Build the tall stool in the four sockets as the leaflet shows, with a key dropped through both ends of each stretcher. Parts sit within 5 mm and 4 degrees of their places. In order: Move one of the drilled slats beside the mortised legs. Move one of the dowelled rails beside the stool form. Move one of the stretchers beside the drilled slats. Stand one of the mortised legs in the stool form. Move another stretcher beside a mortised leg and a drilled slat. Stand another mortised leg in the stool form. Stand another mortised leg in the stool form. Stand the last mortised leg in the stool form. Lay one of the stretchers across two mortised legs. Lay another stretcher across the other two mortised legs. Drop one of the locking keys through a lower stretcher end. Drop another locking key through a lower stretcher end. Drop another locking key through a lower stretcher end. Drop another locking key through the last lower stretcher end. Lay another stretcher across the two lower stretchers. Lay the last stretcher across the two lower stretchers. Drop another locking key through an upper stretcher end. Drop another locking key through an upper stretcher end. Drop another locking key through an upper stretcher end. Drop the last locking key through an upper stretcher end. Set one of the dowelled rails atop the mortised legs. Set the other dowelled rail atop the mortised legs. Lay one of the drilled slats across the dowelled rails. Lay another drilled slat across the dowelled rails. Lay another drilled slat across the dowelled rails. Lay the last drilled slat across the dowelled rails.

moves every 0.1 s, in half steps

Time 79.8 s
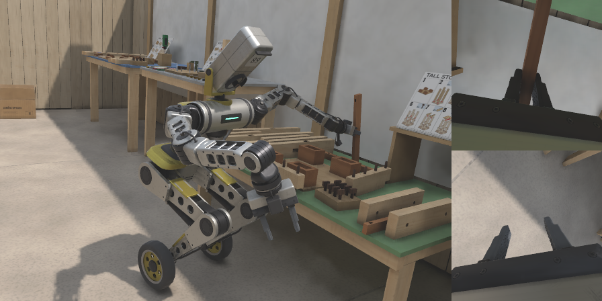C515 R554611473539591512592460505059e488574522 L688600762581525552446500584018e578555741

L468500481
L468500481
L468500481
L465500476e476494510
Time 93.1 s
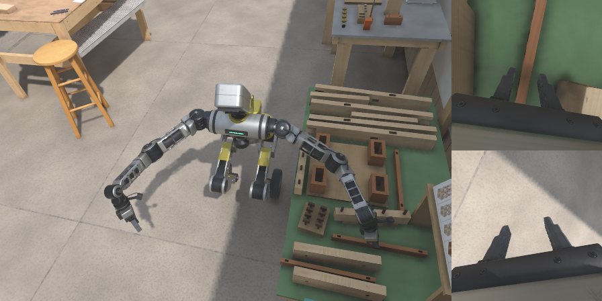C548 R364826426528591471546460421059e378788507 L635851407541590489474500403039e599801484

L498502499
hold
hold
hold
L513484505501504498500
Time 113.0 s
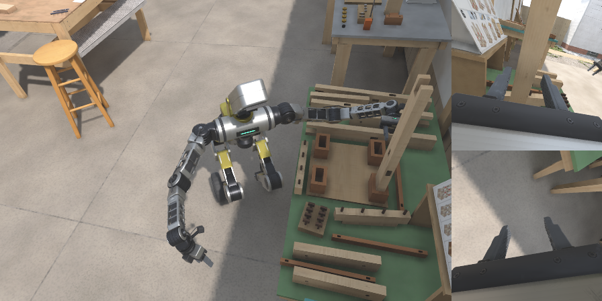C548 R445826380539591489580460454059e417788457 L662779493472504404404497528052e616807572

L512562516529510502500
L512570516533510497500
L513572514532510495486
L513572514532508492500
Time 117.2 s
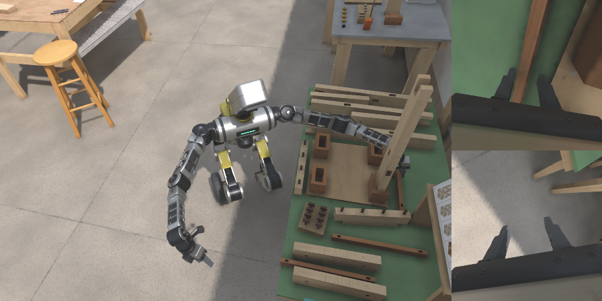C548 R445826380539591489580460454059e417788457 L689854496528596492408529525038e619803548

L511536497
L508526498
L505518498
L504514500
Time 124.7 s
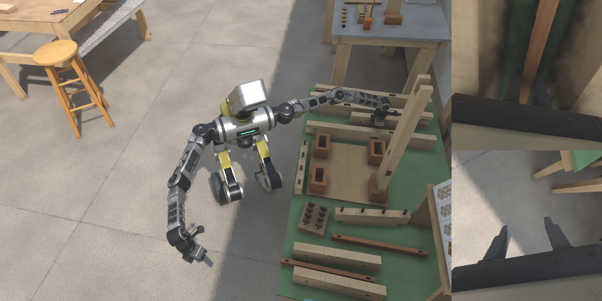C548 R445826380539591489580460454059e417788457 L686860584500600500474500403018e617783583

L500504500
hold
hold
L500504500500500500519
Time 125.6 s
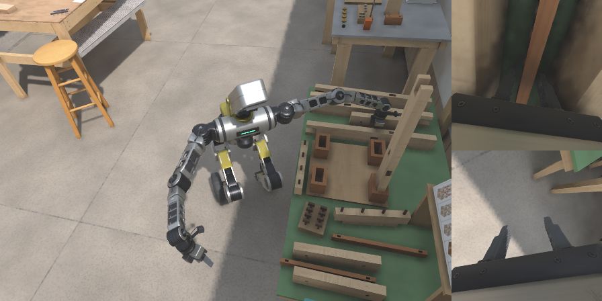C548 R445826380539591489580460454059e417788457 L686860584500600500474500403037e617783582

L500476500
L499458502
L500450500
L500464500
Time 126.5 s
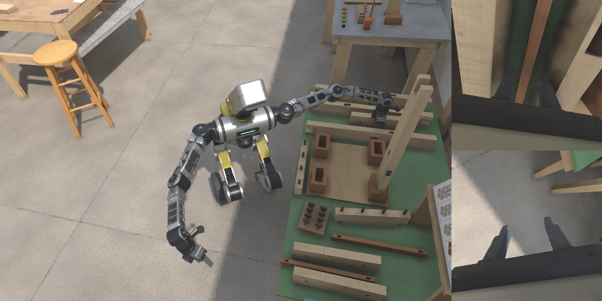C548 R445826380539591489580460454059e417788457 L686851584500600500474500403037e616779586

L474464511503510506500
L458446507504518509500
L444436495505524507503
L439444474504524500500
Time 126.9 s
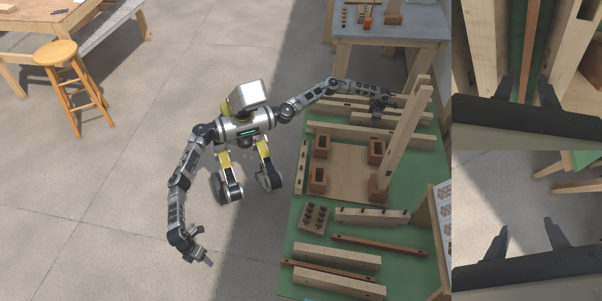C548 R445826380539591489580460454059e417788457 L678840585495600503462501407040e610772595

L442458451503524495500
L451472431502522492500
L458482418502518488500
L466488411503514486500
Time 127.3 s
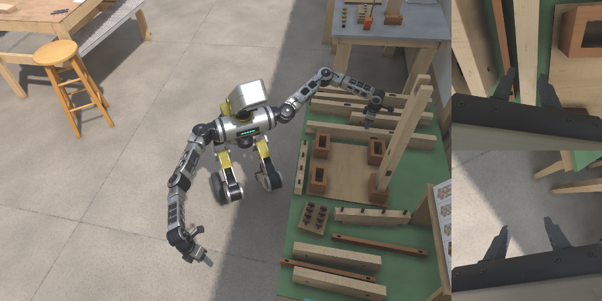C548 R445826380539591489580460454059e417788457 L667833571503600506448507415040e603764602

L471490410503512486500
L474488409504512488500
L478484409507510488500
L485480410510508490500
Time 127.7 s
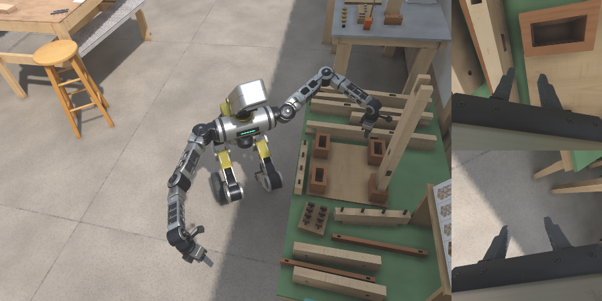C548 R445826380539591489580460454059e417788457 L661830552514598510442516420040e605762599

L487476414512508490500
L490476429511506492500
L493478449509502496500
L499488472505500498500
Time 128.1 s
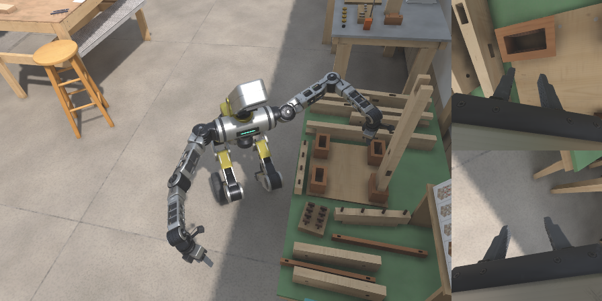C548 R445826380539591489580460454059e417788457 L659825537520596517441526424040e612766589

L500496491
hold
hold
R500496500 L500496500
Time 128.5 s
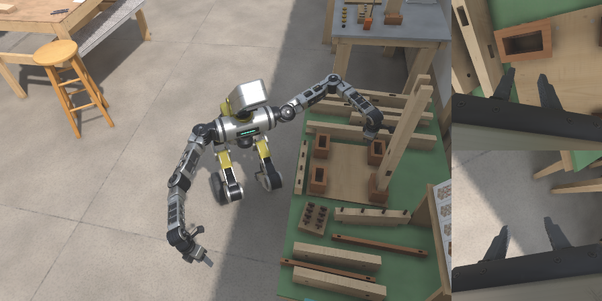C548 R445826380539591489580460454059e417788457 L659824536520596518441527424040e613766588

R500484500e500482500 L500484500e501486503
R500466500e500464500 L500468500e501468503
R500452500e500452500 L500454500e499454502
R500448500e501452498 L500448500e499454502
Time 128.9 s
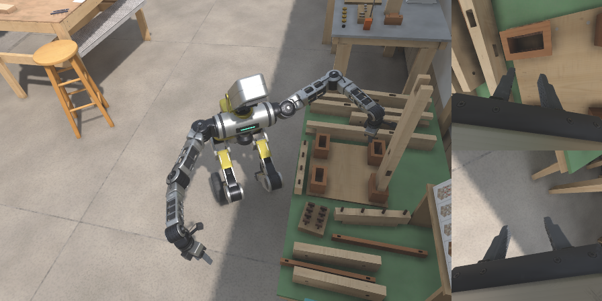C548 R445817380539591489580460454059e417781457 L659817536520596518441527424040e613761589

R500446500e501452498 L500446500e499454502
R500450500e500454500 L500450500e499454502
R500460500e500458500 L500460500e500456500
R500472500e497464501 L500472500e500458500
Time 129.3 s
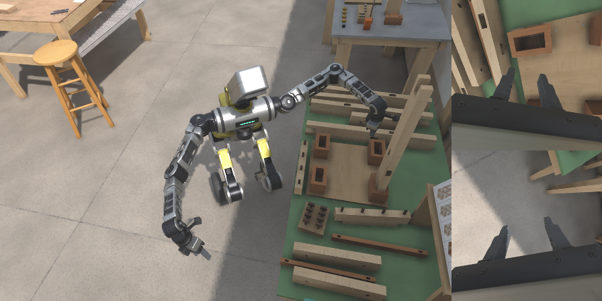C548 R445807380539591489580460454059e417772457 L659806536520596518441527424040e613751589

R500488500 L500486500
R500498500
L500500500
hold
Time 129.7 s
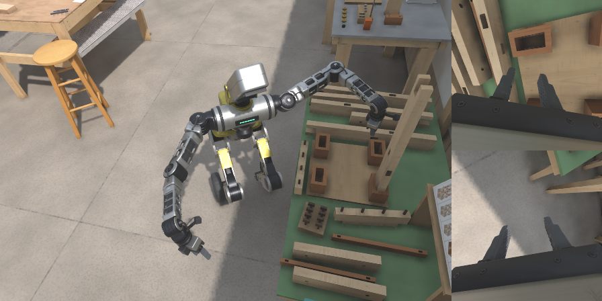C548 R445807380539591489580460454059e417769457 L659806536520596518441527424040e613748589

hold
hold
B496500496
B490500491
B482500484
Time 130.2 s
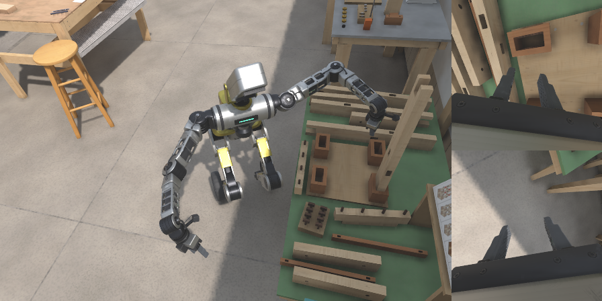C548 R442807383539591488579460453059e415769460 L658806535521596518439527425040e613748589

B475500478
R497498501 L499500497 B467501472
B461502466
B455502460
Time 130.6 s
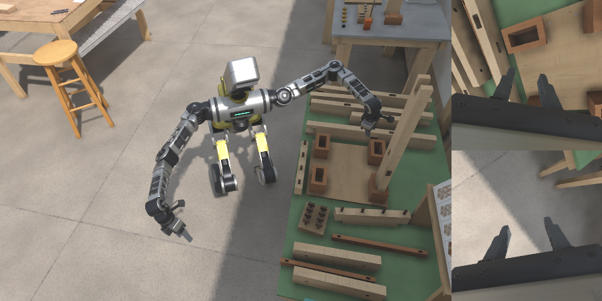C548 R423807403538591485574460446059e405769479 L653806534522596516433527431040e612748591

R499500502 B449502455
B444502451
B440503447
R498500499 B436503443
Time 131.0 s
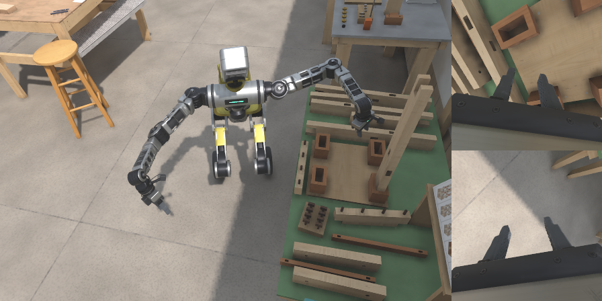C548 R396807440535591479565460435059e390769516 L643806534524596512423527442040e612748597

L500500500 B433504441
B430504439
B429504437
L498500499498502499500 B428504436
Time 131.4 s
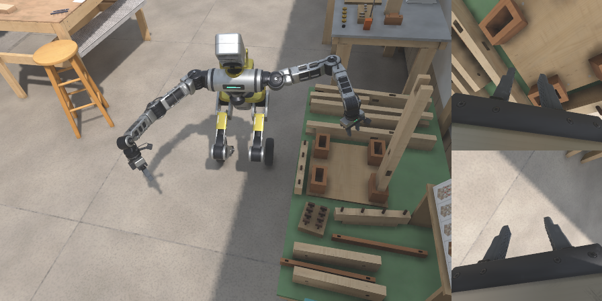C548 R371807489530591473552460424059e380769564 L631806536526596507414527457040e613748603

B428505436
L500500500500500500500 B428505436
B429504437
B432503440
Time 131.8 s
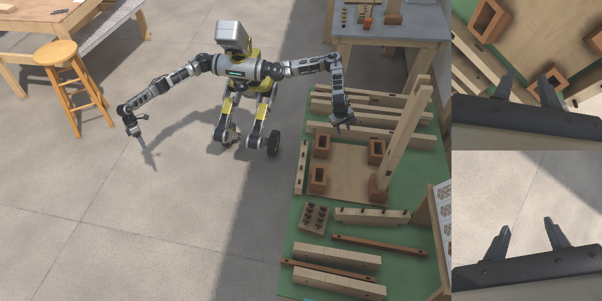C548 R356807544525591468536460416059e378769616 L620806540527596502407527475040e615748610

B435503443
B438503445
B442503449
L502500501 B447503453
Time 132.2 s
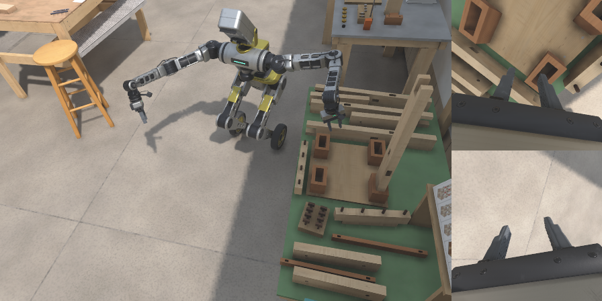C548 R351807591519591464523460411059e385769660 L611806545527596498404527490040e617748615

B453502458
R501500498 B459501464
B466501470
B472501475
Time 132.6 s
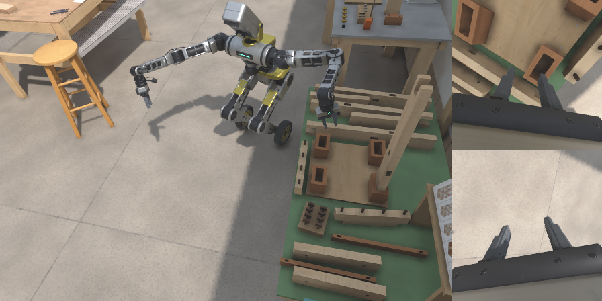C548 R352807622515591462513460409059e394769689 L607806549527596495404527500040e620748618

R501500498 B479500481
L500500500 B486500488
R501502498 L503500499
B500500502
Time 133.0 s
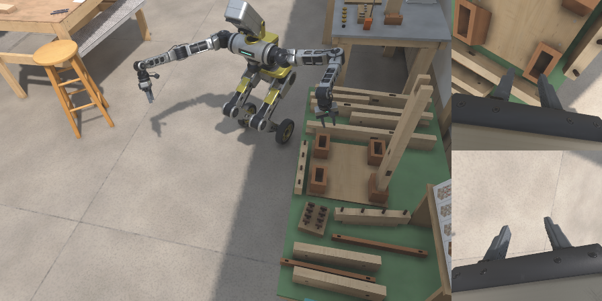C548 R353806630514591462511460409059e398769699 L606806551527596494404527503040e621748620

B503500510
R500500500 B504500518
B506500527
R501500498 L501500503 B509500535
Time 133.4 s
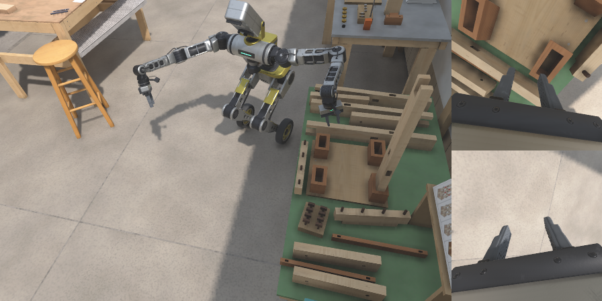C548 R356807618517591463516460410059e397769691 L613806555527596496404527497040e623748623

R502500496 B511500543
L502500501 B512500550
B514501557
B515501563
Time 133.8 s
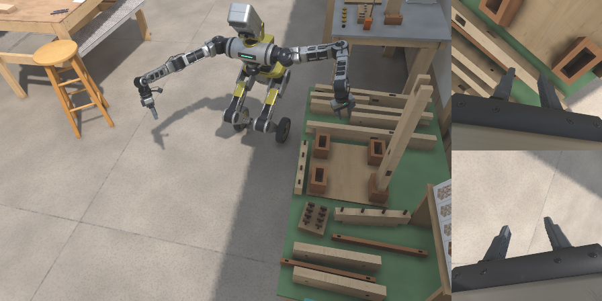C548 R366807593521591465528460413059e397769669 L629805565527596499405527484040e630748635

R501500498 B517501568
L502500501500498500500 B518501573
R501500498 B519502577
B520502579
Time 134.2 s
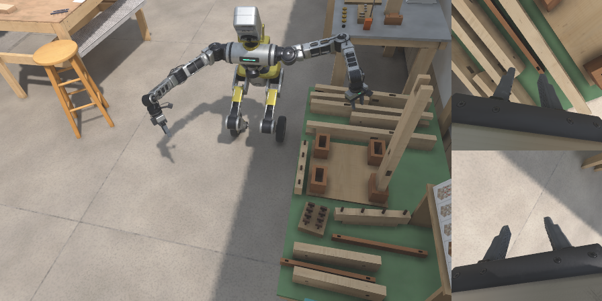C548 R392807550529591472549460422059e402769636 L654806588527596506412527461040e637748654

B520501581
B520501583
L499500502 B520502584
B521502583
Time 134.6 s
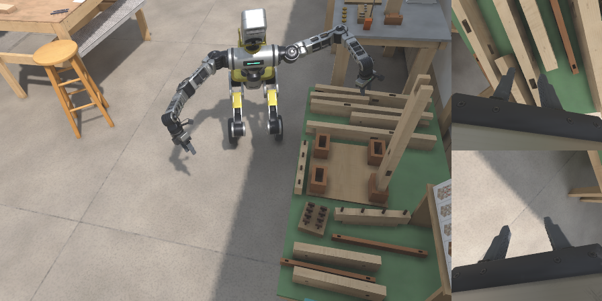C548 R428807516535591480566461437059e416769601 L672806617524596512425527440040e639748677

B521501581
B520501579
B518502576
B517502572
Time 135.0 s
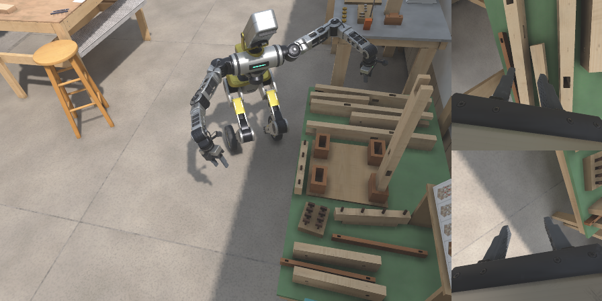C548 R469807492539591489579461454059e437769572 L682806648521596518441527424040e636747698

B517501567
B516500562
L501500498 B514500556
B512501549
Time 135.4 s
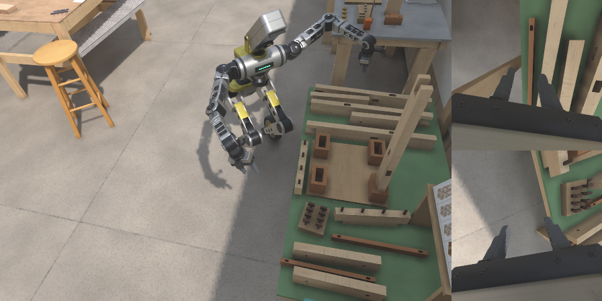C548 R503807481540591496586461469059e459769553 L685806672517596521455527415040e630748714

R497500501 B510501541
B508500533
B506500526
R498500499 L499500497 B504500518
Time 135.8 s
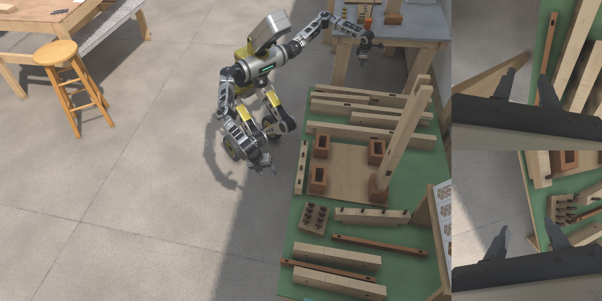C548 R521807477540591500589461477059e472769544 L685806685515596523464527411040e626748723

R496500498 L500500496500502500500 B502500509
hold
hold
hold
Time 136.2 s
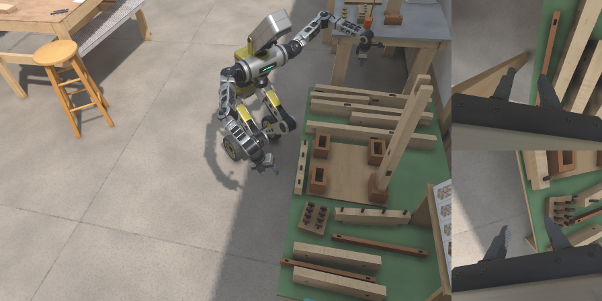C548 R522807477541591500589460478059e474769543 L685806686515596523463527411040e625748724

hold
L509512484496500500500
L518526467492498502514
L526540451488498505500
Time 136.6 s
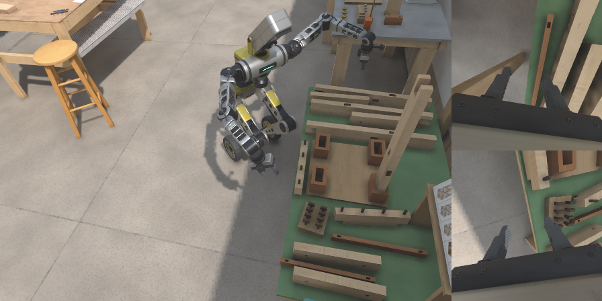C548 R522807477541591500589460478059e474769543 L687809681514597519464523410054e628750722

L531548437486498506500
L534552432483496507500
L534552432484496509500
L534552432485496510500
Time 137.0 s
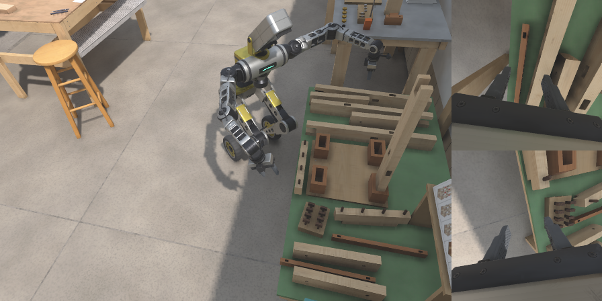C548 R522807477541591500589460478059e474769543 L694819668508599509465511407054e636761712

L533550434487496511500
L528542444488498510500
L520530459492498507500
L511516479
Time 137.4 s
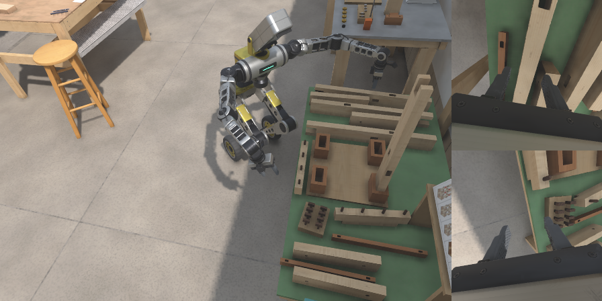C548 R522807477541591500589460478059e474769543 L700829656500600500467500406054e641773699

hold
hold
hold
L500526500
L500552500
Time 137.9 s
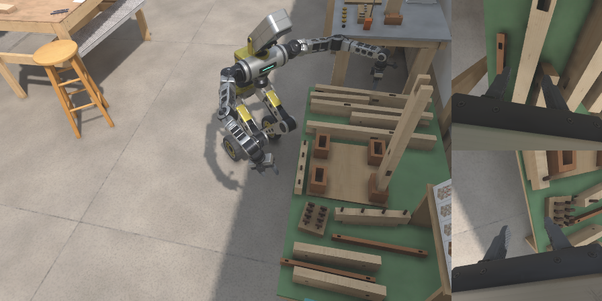C548 R522807477541591500589460478059e474769543 L700831656500600500467500406054e642774698

L500566500
L500562500
L500560500
L500556500
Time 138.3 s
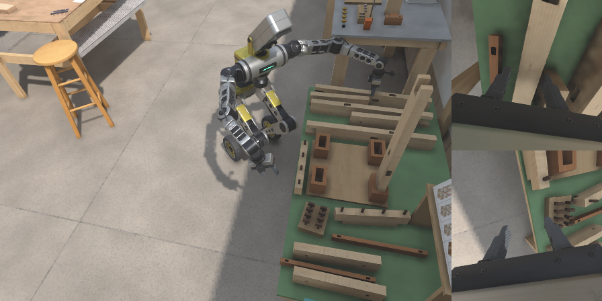C548 R522807477541591500589460478059e474769543 L700844656500600500467500406054e642778696

L498546499
L499534502
L500522500
L500516500
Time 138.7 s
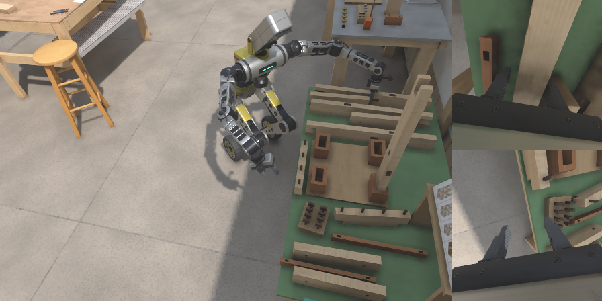C548 R522807477541591500589460478059e474769543 L700852656500600500467500406054e641781695

hold
L500502500
hold
hold
L501500498500500500488
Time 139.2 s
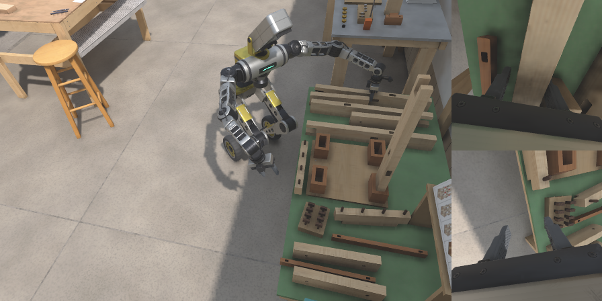C548 R522807477541591500589460478059e474769543 L700853656500600500467500406054e641782695

L499500497500500500460
L499500497500500500460
L500500500500500500490
L500500500500500500490
L500498500500500500490
L500488500
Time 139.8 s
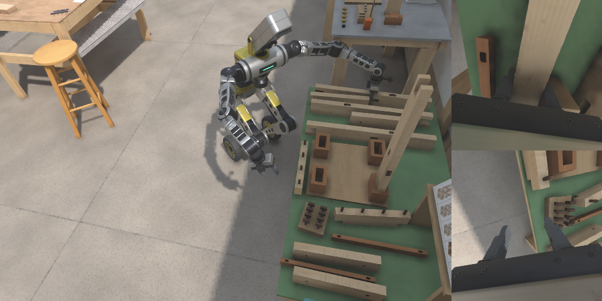C548 R522807477541591500589460478059e474769543 L700853655500600500467500406038e641782694

L499474502
L500446500
L503422499498500499500
L503410499
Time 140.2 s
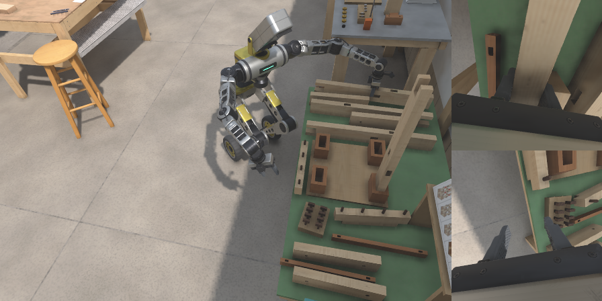C548 R522807477540591500589461478059e474769543 L700843655499600500467500406038e642779696

L502418501
L500448500
L500480500
hold
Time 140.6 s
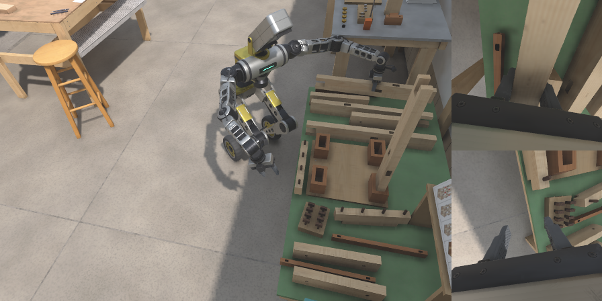C548 R522807477540591500589461478059e474769543 L700835656500600500467500406038e642775698

hold
L494470490495496502500
L488444480486490504500
L483418473478486507500
